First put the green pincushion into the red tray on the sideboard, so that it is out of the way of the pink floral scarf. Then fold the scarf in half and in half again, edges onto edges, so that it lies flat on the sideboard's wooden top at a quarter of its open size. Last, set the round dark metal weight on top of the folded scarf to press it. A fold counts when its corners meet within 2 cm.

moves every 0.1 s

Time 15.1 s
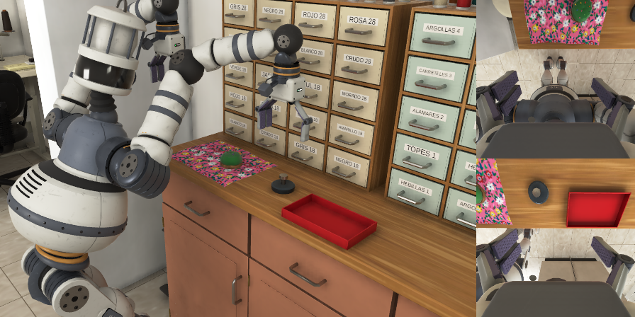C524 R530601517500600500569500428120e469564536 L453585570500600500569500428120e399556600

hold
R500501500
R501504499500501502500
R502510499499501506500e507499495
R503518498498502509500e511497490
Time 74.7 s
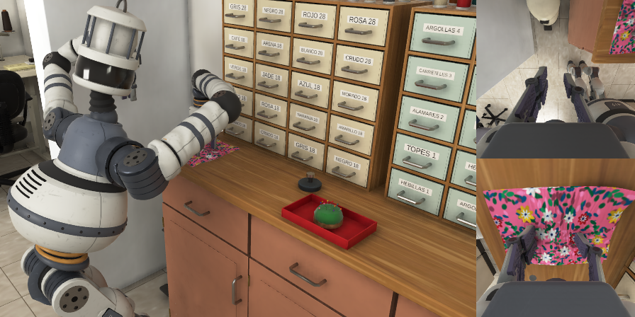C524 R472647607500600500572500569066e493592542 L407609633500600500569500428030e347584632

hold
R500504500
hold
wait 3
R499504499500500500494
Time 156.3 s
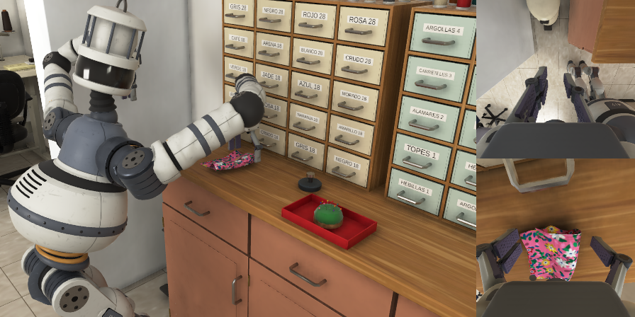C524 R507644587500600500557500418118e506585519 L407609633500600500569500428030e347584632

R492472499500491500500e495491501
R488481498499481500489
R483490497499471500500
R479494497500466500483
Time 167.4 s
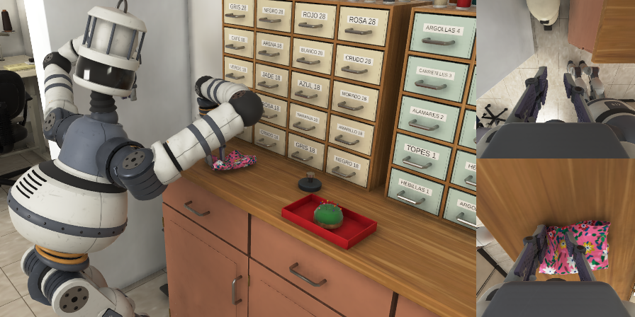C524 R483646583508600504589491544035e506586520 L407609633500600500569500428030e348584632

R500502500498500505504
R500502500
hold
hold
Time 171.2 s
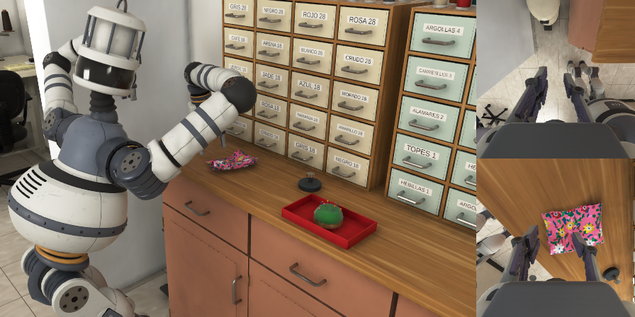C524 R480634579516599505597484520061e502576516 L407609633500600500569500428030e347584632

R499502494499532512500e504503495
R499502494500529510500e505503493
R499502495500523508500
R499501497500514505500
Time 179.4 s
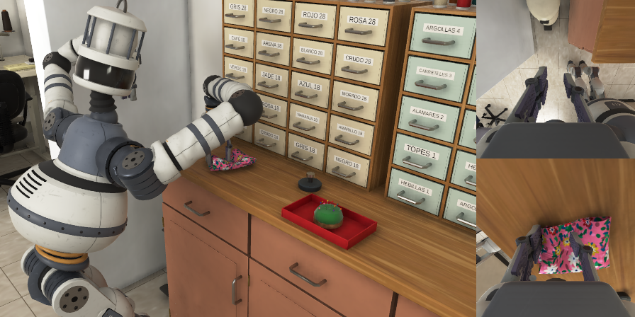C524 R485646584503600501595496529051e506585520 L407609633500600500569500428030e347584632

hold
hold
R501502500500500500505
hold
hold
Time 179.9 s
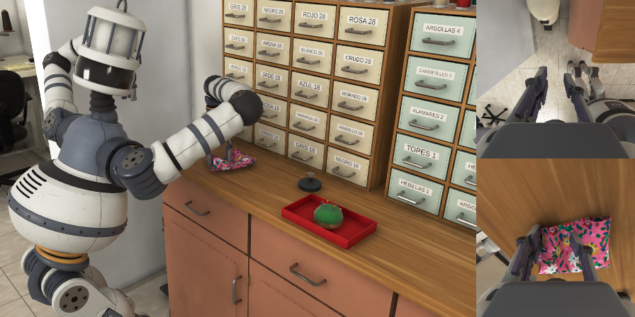C524 R485646584503600501596497529052e506585520 L407609633500600500569500428030e347584632

R502503501
R503502501
R502502501
R501501501501499497500
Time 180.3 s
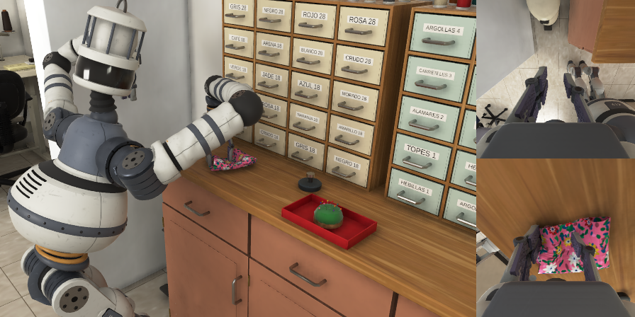C524 R486646584503600501596497529056e506586520 L407609633500600500569500428030e347584632

R499500500502499492500
R499500500503500491500
R499501500502500494500
hold
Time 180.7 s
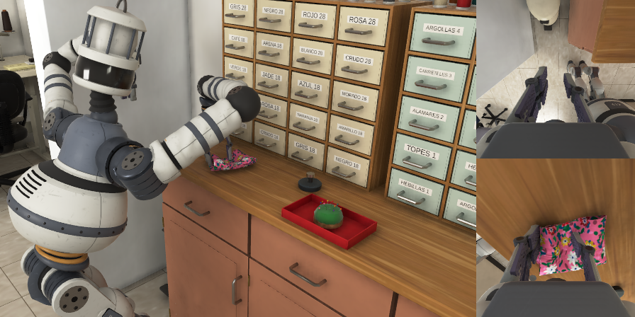C524 R486646584511599504595488530056e505583520 L407609633500600500569500428030e347584632

R501502500
hold
R501501500
R498497499
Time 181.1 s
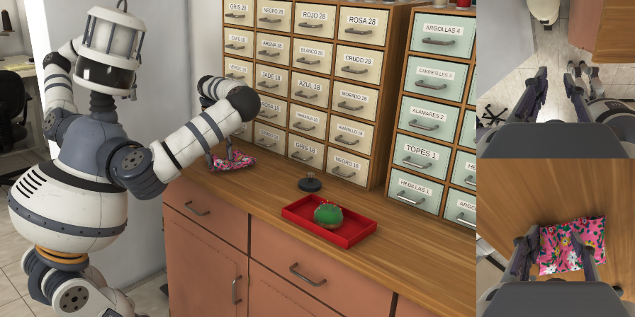C524 R486646584511599504595488530056e505583520 L407609633500600500569500428030e347584632

R495491498
R492483497500501500500
R492478496
R496475495499504502500
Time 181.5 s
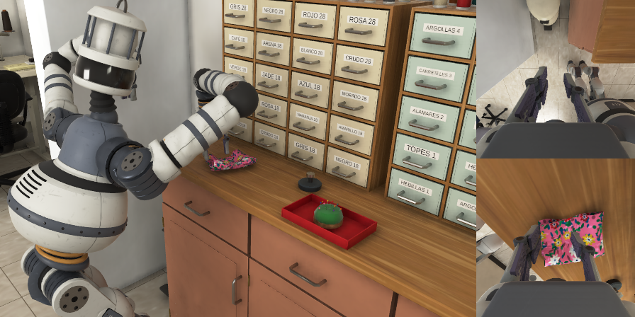C524 R483639583511599504595488529056e503580519 L407609633500600500569500428030e347584632

R500475494499507504500e499494493
R504480494499511507500
R505486495498514509500
R503493497498511507500
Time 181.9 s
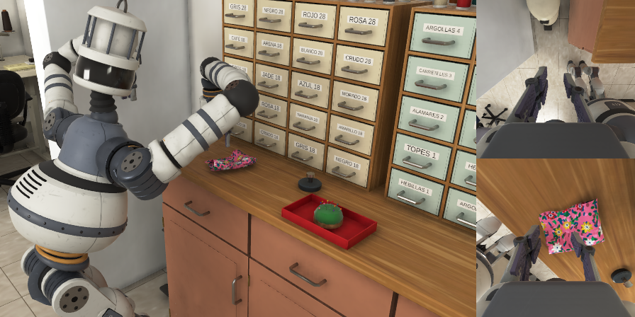C524 R484632581502600501599498514056e503578516 L407609633500600500569500428030e347584632

hold
hold
hold
L505503501500505499505
L512506503501510497515e506507506
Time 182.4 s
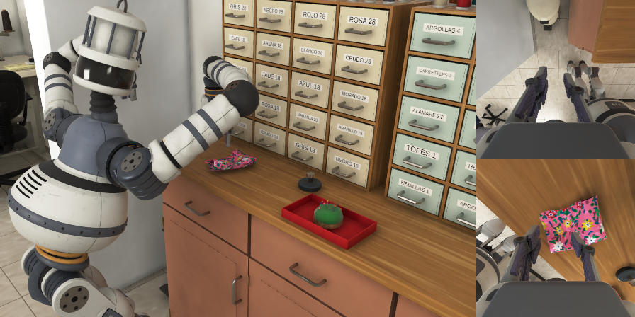C524 R484631581501600500599499512056e503578516 L407609633500600500568500427030e348584632

L522511506502519495500
L529514508502526493527
L534517509502530491500
L536517509502532491527
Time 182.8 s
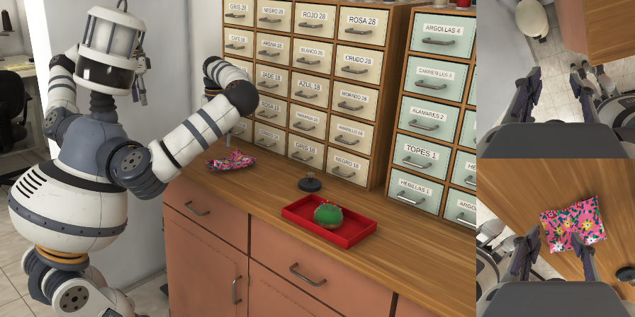C524 R484632581501600500599499512056e503578516 L415613635507600501547498412052e352587635

L537518509503532490500
L536518508503532490512
L533520507503532490500
L531523506502533490513e510515508
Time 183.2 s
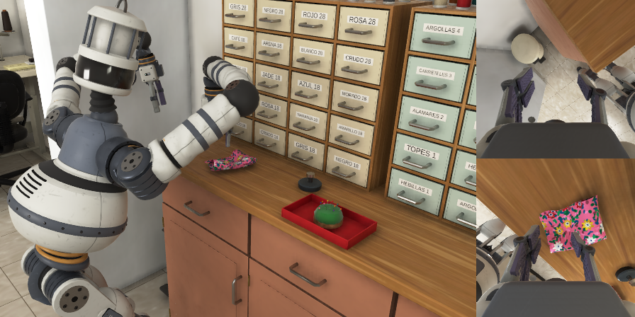C524 R484631581501600500599499512056e503578516 L431621639520598498501498400079e356590637

L528527505499532489500e508520509
L526530504496530488514e505524509
L522534503494530487500
L519537501494530487514
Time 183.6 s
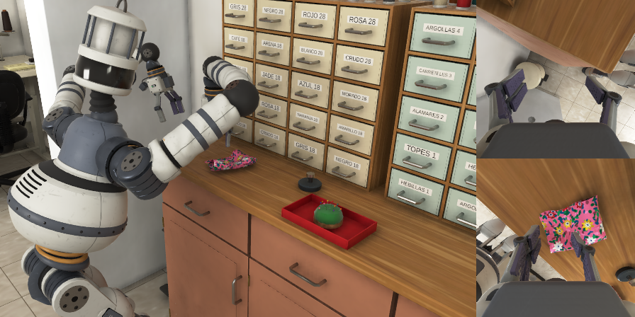C524 R484632581501600500599499512056e503578516 L441632641530594483459497409103e359598641

L516539500493530487500
L515538500493528488507
L512531500494522490500
L508522500496515493500
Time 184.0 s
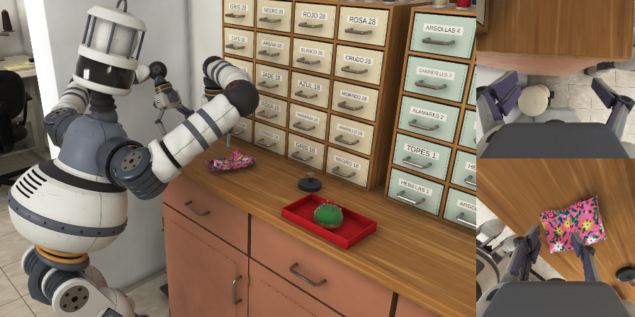C524 R484632581501600500599499512056e503578516 L447646641534587463429498430120e363606643

L504511500499508496500
hold
hold
hold
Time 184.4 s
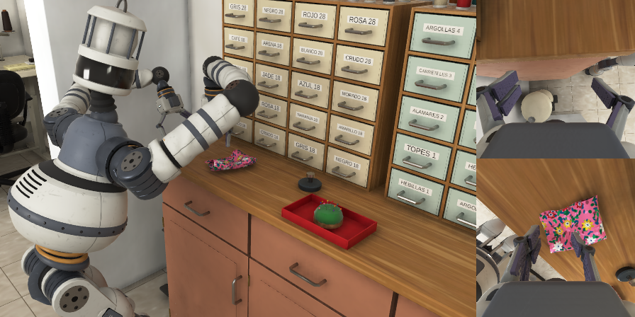C524 R484632581501600500599499512056e503578516 L448649641534585460424500435120e364608643

R501500492502504500500 L500499499502504497500
R501500482504509500497 L500497499505510494495
R502500467507516499500 L501495499509517490500
R503500457509521499500e512500443 L501493499513523487491
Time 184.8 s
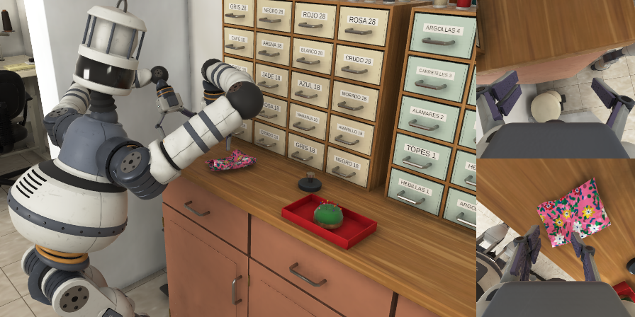C524 R485632572503600507600498498056e506577508 L448648641536585461416512448119e363608643

R504500450510525500495e514510437 L501493498515527485500
R503500450510525500500e513518439 L501493498516528485492
R503500459508521500500e509520453 L502492498515528485500
R502500471505515500500e506517468 L501492499515528484496
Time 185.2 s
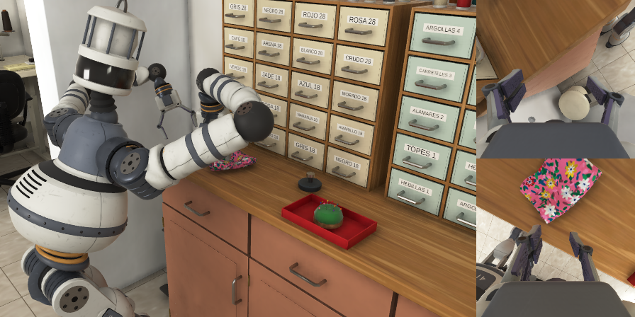C524 R486632555507598520595500468051e511582485 L448645640539585465408537487105e361608643

R501500485502508501500e503510485 L501492499515528484500
R501500494e501504496 L501493499515527484497
R500500499499501500500 L501493498516528484500
L501493498516528484496
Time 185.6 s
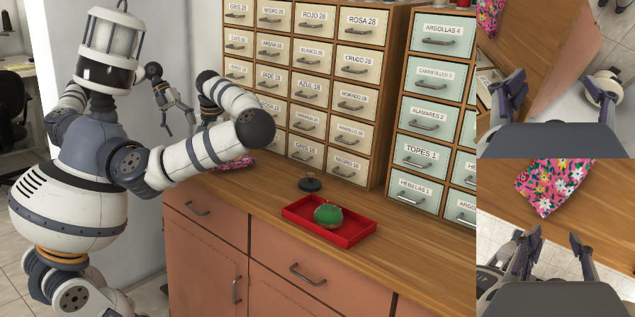C524 R487632553507598520593500464051e511585481 L449642639545583467421554530097e359609643

R500500500 L501492498515528484500
L502493498515528485496
L502494497515528485500e497507500
L502494497515528484497
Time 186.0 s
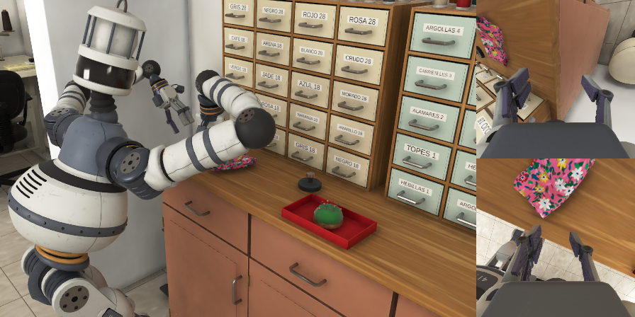C524 R487632553507598520593500464051e511585481 L449639638549581467451557566089e358610643

L502494497515528484500
L502494498515527485496
L502495498512521488500
L502497498508515492500e503509501
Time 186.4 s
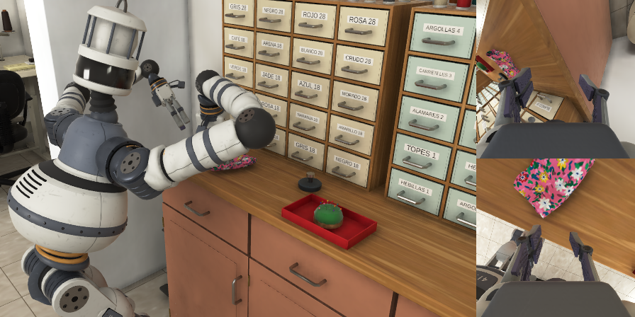C524 R487632553507598520593500464051e511585481 L450637637552578465486549586084e357612643

L502498497505511494500e508522502
L502498497505510495500e518540502
L501498498505509495500e525550500
L500499499504506496496e527549497
